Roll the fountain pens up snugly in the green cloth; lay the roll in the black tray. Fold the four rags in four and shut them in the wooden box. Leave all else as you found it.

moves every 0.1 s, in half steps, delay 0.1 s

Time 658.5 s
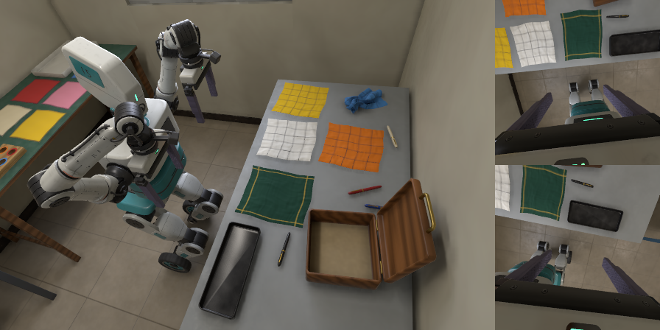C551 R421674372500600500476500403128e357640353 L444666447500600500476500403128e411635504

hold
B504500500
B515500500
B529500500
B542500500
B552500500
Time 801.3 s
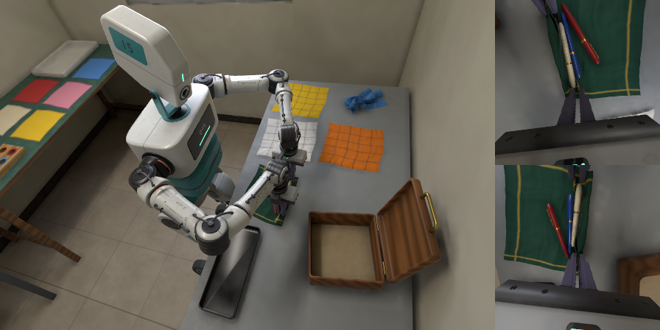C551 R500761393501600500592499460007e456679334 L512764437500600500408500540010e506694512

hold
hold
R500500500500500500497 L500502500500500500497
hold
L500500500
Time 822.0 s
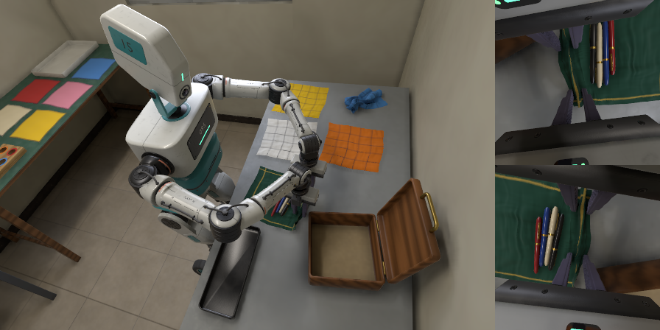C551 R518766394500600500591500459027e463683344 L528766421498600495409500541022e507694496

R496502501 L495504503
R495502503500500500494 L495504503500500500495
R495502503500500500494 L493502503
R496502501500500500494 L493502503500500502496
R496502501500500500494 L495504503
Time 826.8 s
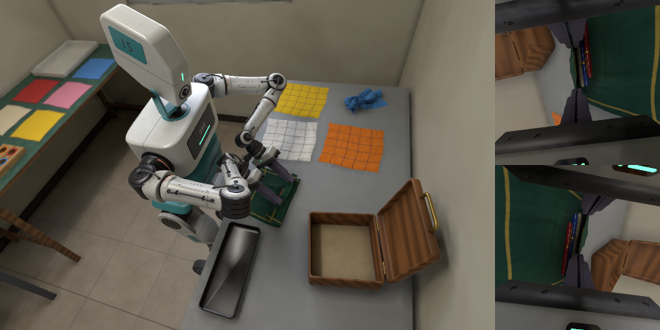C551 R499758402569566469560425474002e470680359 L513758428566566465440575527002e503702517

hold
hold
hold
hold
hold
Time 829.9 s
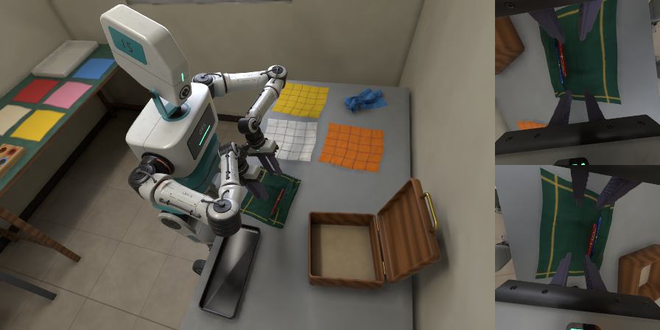C551 R481756408532594486586465462030e463676344 L496756437530594483414534539030e505693518

R464488494511500523500 L470488526514500521500
R464488494511500523500 L472486527514498521500
R469490493508500520500 L477488524512498519500
R475490493507500516500 L484492519509500514500
R483492494506500511500 L489492514506500509500
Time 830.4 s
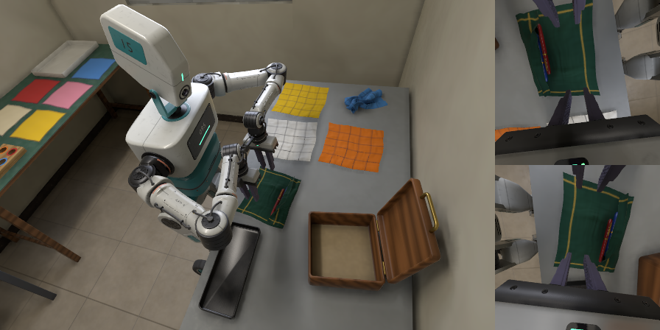C551 R471753406511599495591488460030e457676335 L489752444510599495409511541030e505690519

R488496498503500507500 L492494509505500507500
R494498499 L495498505
hold
L500500500
hold
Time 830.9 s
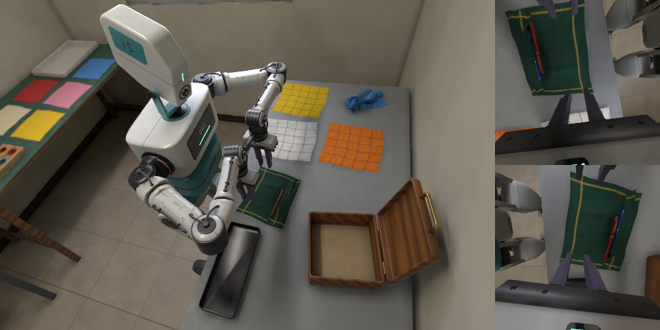C551 R469751405505600498591494459030e455676333 L486751446504600498409505541030e505690519

R506500499500500500503 L505500497500500500503
R516500499502500500500 L512500490
R529502498504500501511 L523502480498500502511
R544502497504500501500 L533502470497500503500
R556500496504500501509 L542502464497500505520
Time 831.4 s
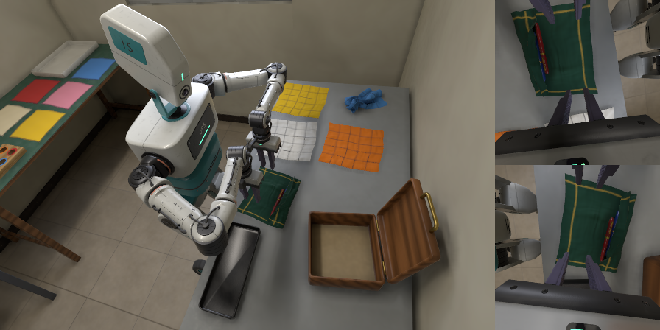C551 R473751405505600500591495459041e455677332 L490751443503600497409504541036e505690518

R562500495506500501500e503500505 L548500459
R564502495506500499508e503498505 L548500457495500503508
R564502495506500499500 L550500459495500503500
R562500495506500499508 L549500461495500503508e503496474
R562500495 L547500461495500503500
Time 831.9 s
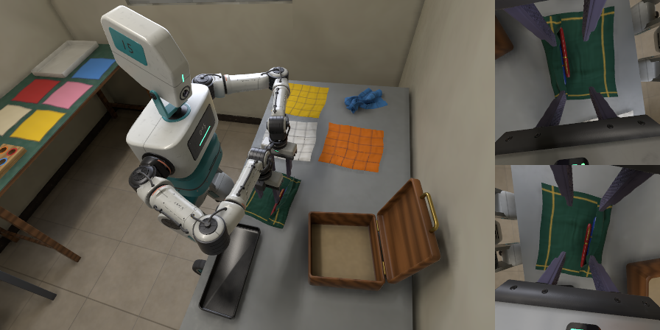C551 R491752404503600505591499459066e456678333 L504752432499600494409501541066e507691512

R554502495504500499504 L540502464497500503504
R542502497504500499500 L530502474497500503500
R527500498 L520500482
R512498501
L502500498
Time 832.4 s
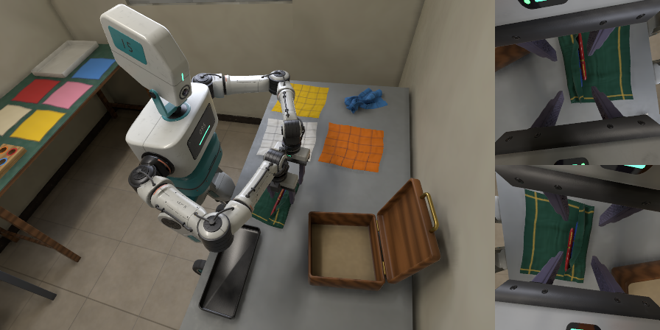C551 R502752404504600508591500459070e458679336 L512752425496600492409499541070e507691505

hold
hold
R496506499 L496506499
R490514500 L492514498
R486522499 L486520497
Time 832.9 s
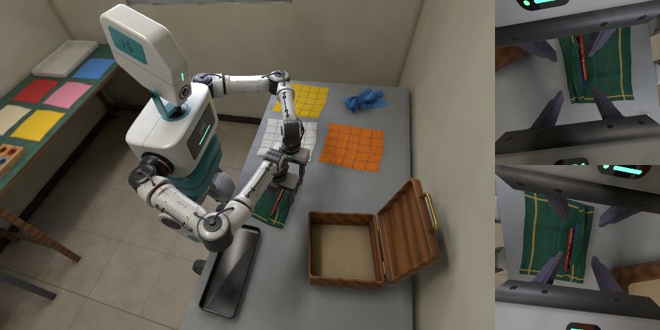C551 R502753404504600508591499459070e458679336 L512753425496600492409500541070e507691505

R484526499502500500500 L484524497
R482526500 L482526498
R482524500 L484526499498500500500
R484522501500500498500 L486522497
R488516499 L488516499
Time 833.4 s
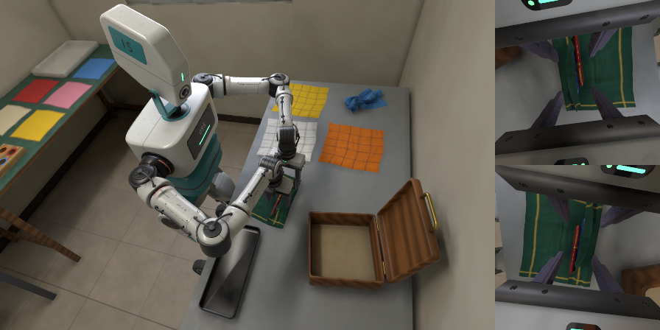C551 R497759404504600509591500459070e456683334 L508759424496600491409500541070e507694505

R492508500 L492508500
R491502504 L493502503500500502500
R486500507 L489500506
R484500507 L484500509
R482500508 L479500510
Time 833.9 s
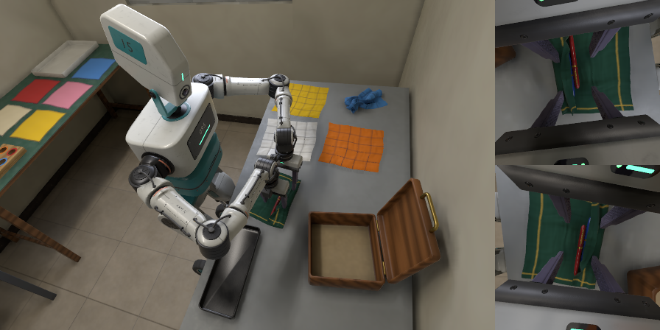C551 R494761405505599509591499459070e455684333 L504761425496599491409500541070e506696506

R479500510 L479500510
R479500510 L479500510
R478500510 L479500510
R478500510 L479500510
R479500510 L479500510
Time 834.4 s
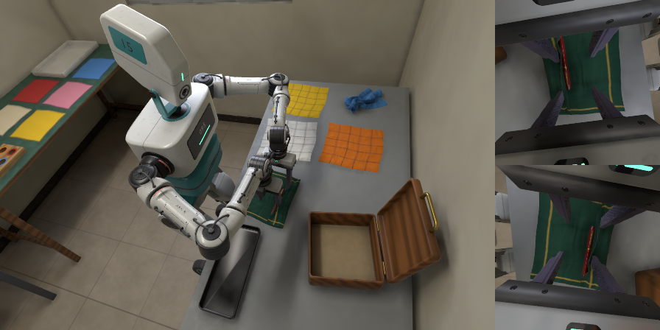C551 R488761407505599509591499459070e455684333 L499761427496599491409500541070e506697509

R481500510 L479500510
R484500509 L482500508e501494506
R487500505 L486500507
R491498504 L491498504
R493494505 L493494503
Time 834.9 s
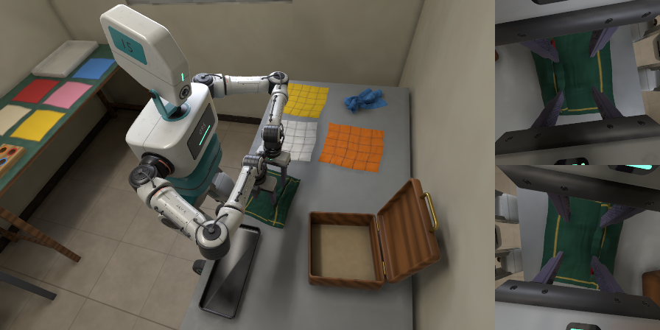C551 R483761409505599509591499459070e455684333 L494761430496599491409500541070e506696510

R493486505e502484500 L493486503
R493480503 L493480503
R491478502 L493478505
R493480503 L493480503
R495484503 L493484503
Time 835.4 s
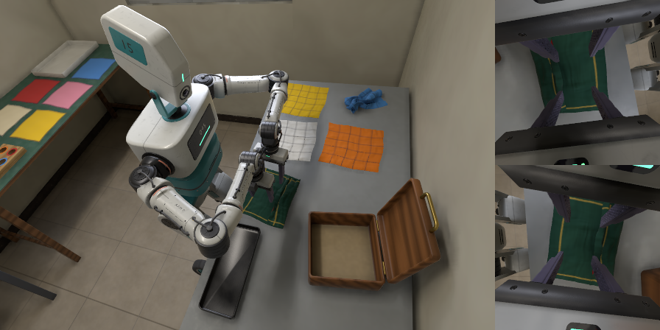C551 R481756410505599509591499459070e455681333 L492756431496599491409500541070e506695511

R497490503
hold
L500500500
hold
R498502500500500500494 L500500502500500500494
R492502498 L497500505
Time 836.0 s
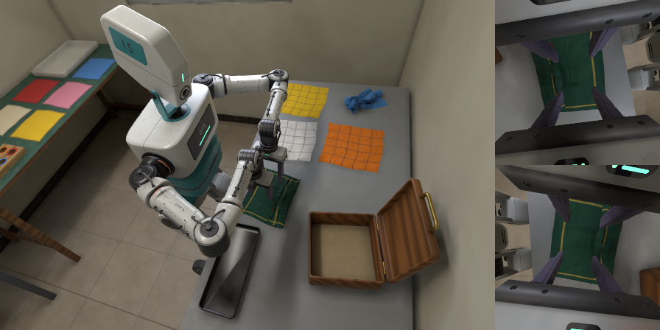C551 R481755410505599509591499459070e455680333 L491755431496599491409500541070e506694511

R482500496500500502500 L492500510502500498500
R475502495498500502500 L486502519
R466504495496500501494 L480504524502500498500
R462506494495500503500 L480506528504500499494
R460508494495502503494 L480510528507502497500
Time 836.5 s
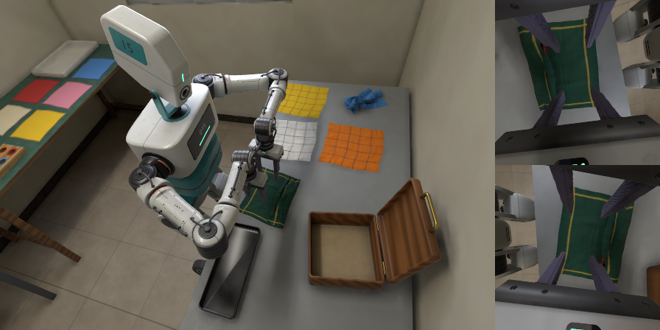C551 R474755409504600507591499459059e454680332 L488755435497600492409500541058e506694513

R463512492495502503500 L480514528507502497494
R467514493495500503494 L480514526
R471516494495500503500 L485516521504500499494
R475518495495500503494 L488518520506500499500
R478518495495500503500 L488518516504500499494
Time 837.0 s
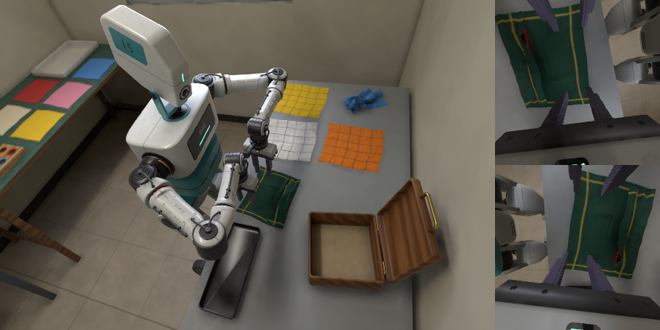C551 R465759407502600502591500458041e454682331 L483759442499600497409500542046e505695516

R483520494496500501494 L491520512503500497500
R487522495 L492522510502500498494
R491524496500500502494 L494522507
R494520499 L497518503500500500494
R498514500500500500493 L500514502
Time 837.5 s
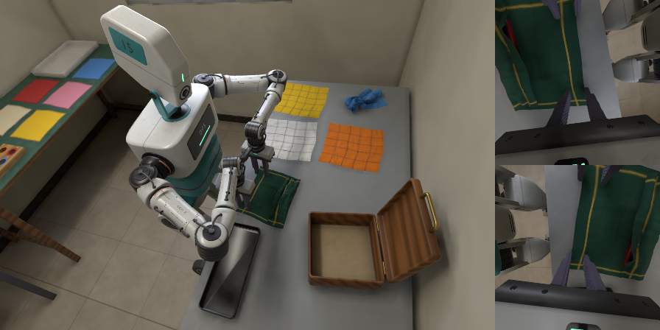C551 R461765406500600500591500458029e454685332 L481765445500600500409500542028e505698517

R500508498 L500508500500500500494
R505504497500500500496 L502504498
L505502497500500500495
R507502497500500500495 L507502497
R507502495 L507502497500500500496
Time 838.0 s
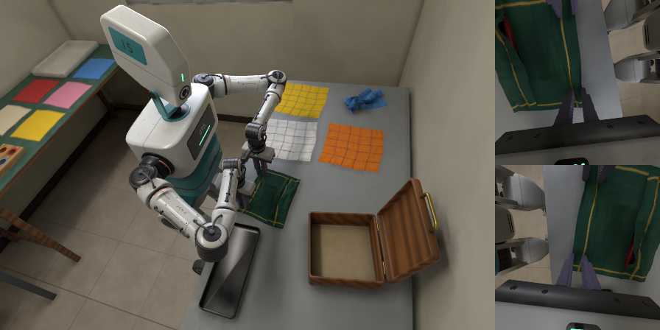C551 R462766406500600500591500459013e454686332 L481766445500600500409500542018e504699517

R507502497500500500496 L507502497
R505502497 L505502497500500500496
R505502497500500498497 L504502499
R507502495 L506502499500500500497
R505502497498500500504 L507502497
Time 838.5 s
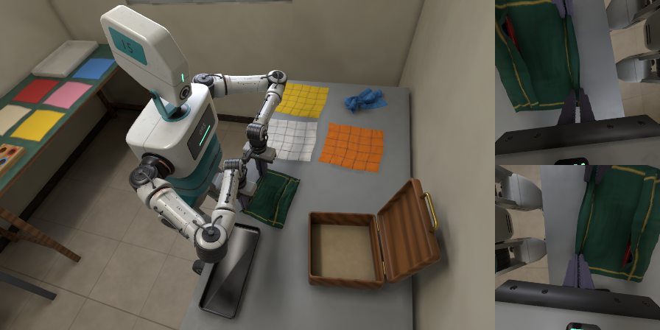C551 R463766405501600501591500459002e454686331 L482766445500600500409500542003e504699517

L504502499500500500504
R502502498
hold
R500502498500500500497 L500502500500500500497
L500502500
hold
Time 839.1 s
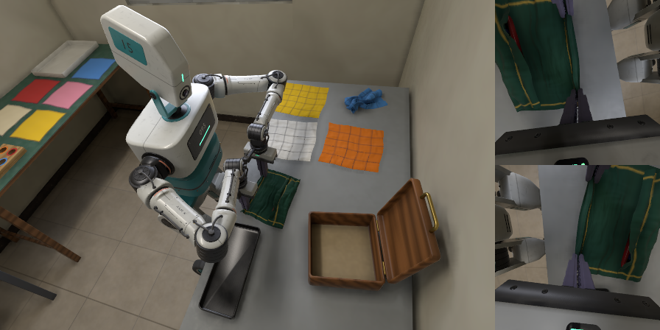C551 R464766405501600500591499459003e454686331 L483766444500600499409500542004e504699517

R500502500500500500504 L500502500502500500504
L500502500502500500504
R500502500500500500504
hold
hold
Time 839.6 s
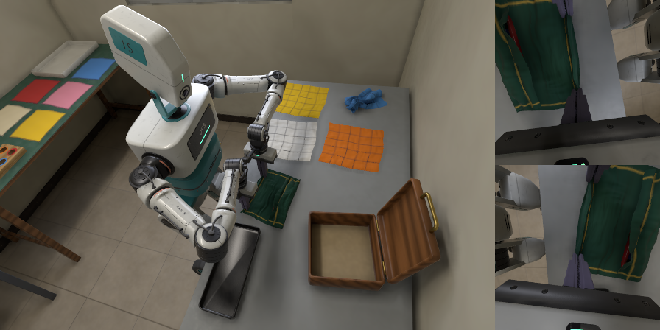C551 R464766405501600500591499459002e454686331 L483766444500600500409500542002e505699516

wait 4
R500498498 L502498500
R500492498 L502492500
R502486498 L502486498
R502482500 L502482498
R504478499e500480500 L504478499e503480497
R505476497 L505474497
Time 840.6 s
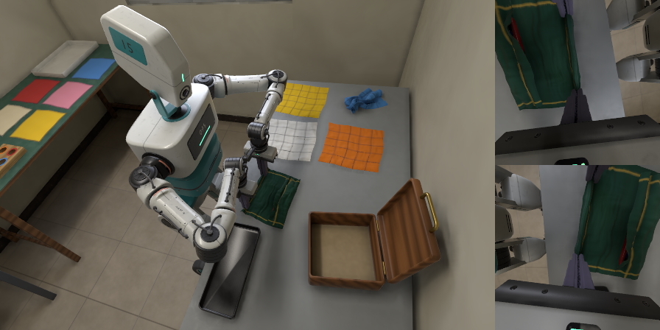C551 R464763404501600500591499459002e453684331 L483763444500600500409500542002e505697516

R507472495 L507472497
R509470496 L509470496
R511468494 L511468494
R514466493 L514466493
R518464492 L518464492
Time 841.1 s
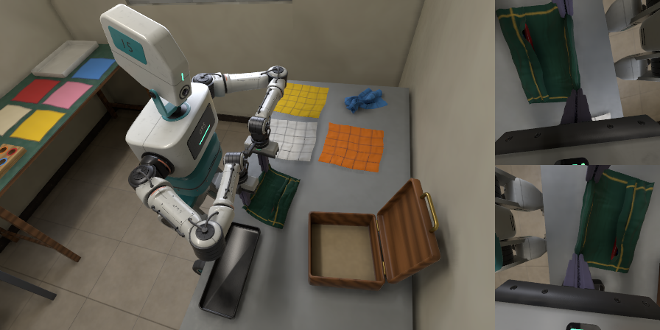C551 R466756403501600500591499459002e453679330 L486755443500600500409500542002e506692515

R523464489 L523464489
R527466487 L527466487
R530468486 L530468486
R532472484 L532472484
R534476483 L534476485
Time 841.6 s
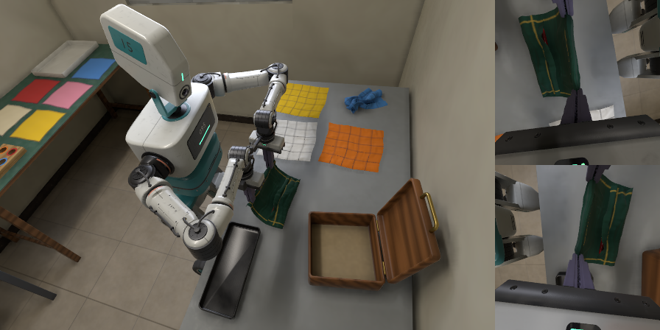C551 R473746400501600500591499459002e451674329 L492746440499600500409499542002e507687513

R534478483 L534478483498500498500
R536480483 L536480483
R539482482 L539482482
R539486480e500490502 L539486482500500500500
R539494480500502500500e502496502 L539494480
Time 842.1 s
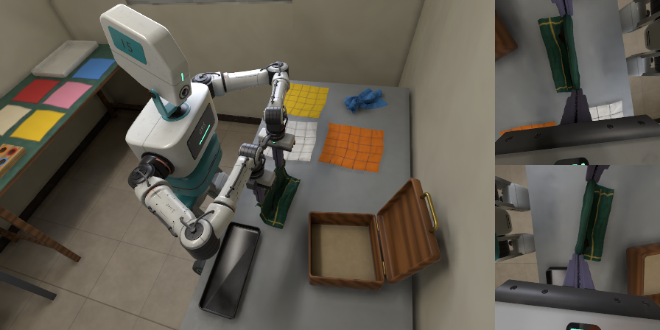C551 R483740396500600500591500459002e450672328 L502740436500600500409500542002e507684510

R539500480502502502500e503504503 L539500480502500502500
R539506480501500504500e507508506 L541506482
R539510482501500504500e507506506 L539508482501500504500
R536512483503500505500e507506506 L536512483503500505500
R534516483503500505500 L534516483503500505500
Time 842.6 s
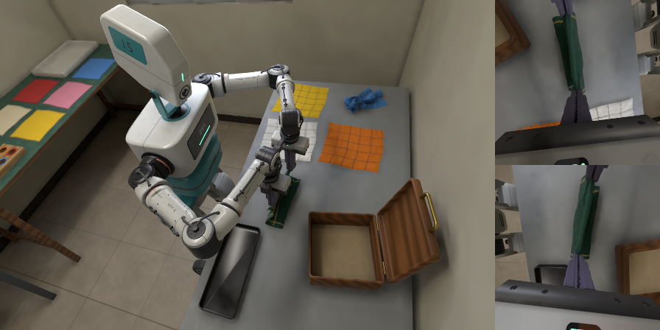C551 R494740391497600501591503458002e451673329 L513740430497600501409497542002e508684504

R532524484503500505500 L532524484503500505500
R530530486503500507500 L532530486503500507500
R527532487503500507500 L527532487503500507500
R523534489503500505500 L523534489503500505500
R521534490503500505500 L521534490503500505500
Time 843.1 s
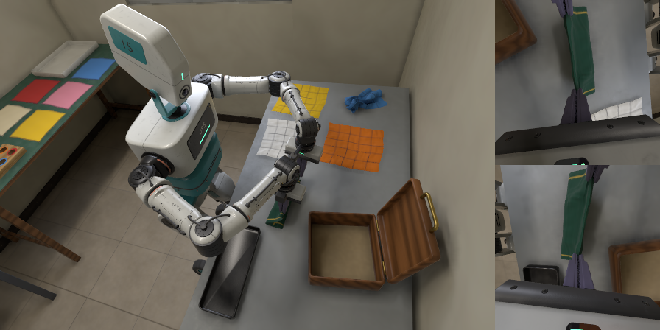C551 R502747387491599504590510458002e454677332 L522747426490599504410489542002e508686496

R516534491503500505500 L518534492503500505500
R513534495501500504500 L513534495501500504500
R509532496501500504500 L509532496502500502500
R507528497501500504500 L507528497502500502500
R505524497502500502500 L505524497501500504500
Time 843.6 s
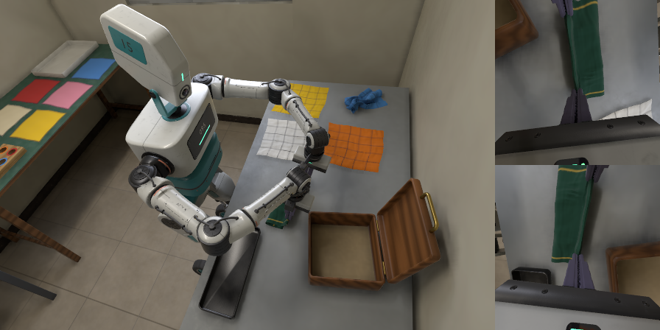C551 R507756385486599507590516459002e457683335 L526756424486599507410484542002e507691489

R503520497502500502500 L502520498501500504500
R502518498502500502500 L500518498502500502500
R502514500502500502500 L502516500
R500512500 L502512500502500500500e499498494
hold
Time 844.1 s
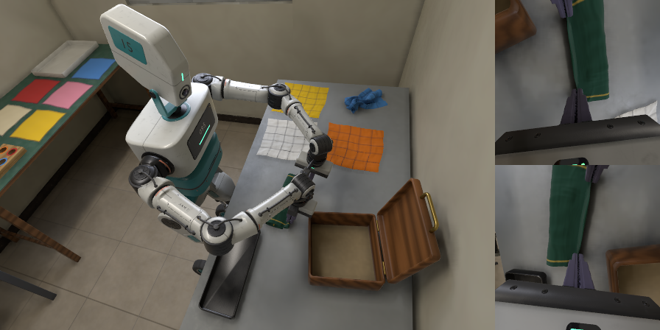C551 R508761384483598508589519459002e458686336 L527762424483598508411481541002e506693487

L500500500
hold
L500500500500500502500
hold
hold
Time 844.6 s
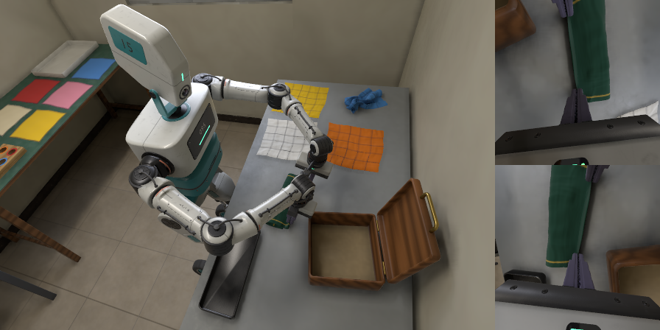C551 R507762384483598508589519459002e458686336 L527762424482598508411480541002e506693486

R500500500500500502510 L500500502500500500510
hold
hold
hold
hold
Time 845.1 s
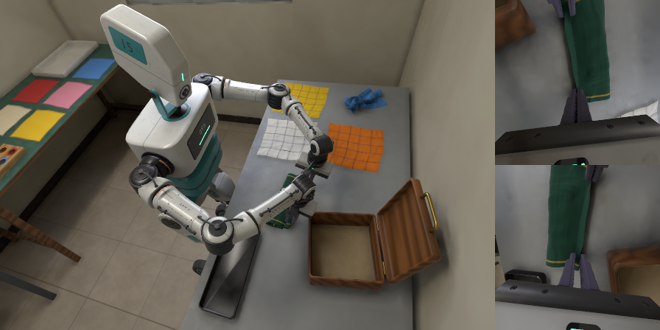C551 R507762384482598508589520459012e458686337 L527762424482598508411480541002e506693486

hold
R500500500500500498508 L500500498500500500508
R500498500 L500498498
R500496500500500500500 L498496500
R498492502 L498492502
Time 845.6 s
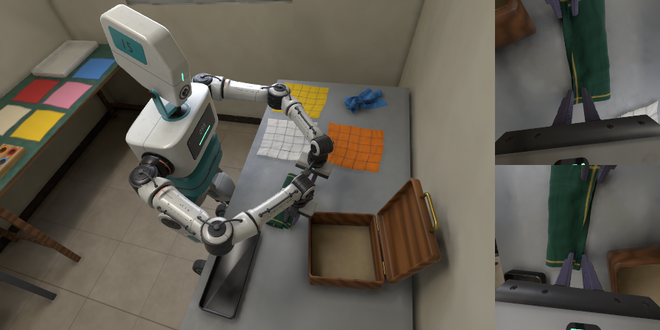C551 R507762384483598508589519459020e458686336 L527762424482598508411480541020e506693486

R498488502 L497490503
R500492500499500496500e500490498 L500492500499500496500
R507500497497500493503e497486495 L507500495498500491500
R509504494494500489500e497494495 L514504493494500489500
R514506493493500486500e493498492 L520506492493500486500
